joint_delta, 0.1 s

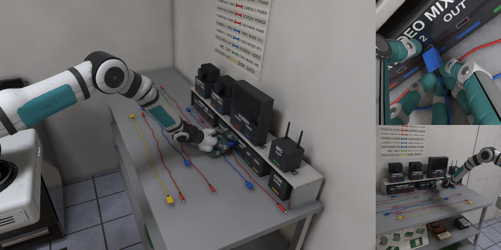R joints -18 72 73 -144 26 -20, 852 197 36, 84 1 -54, -54 6 -84, 30, tips 0 -44 147, 12 0 148, 6 11 149, -6 12 149, -12 0 148. Torso joints 790. Base. Camera 312 -625 755, 34 77 -53, 92 -40 0

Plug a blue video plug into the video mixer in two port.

R504510472512488483485t500500500i487499494m498496498r502494498l513499494 B500500500
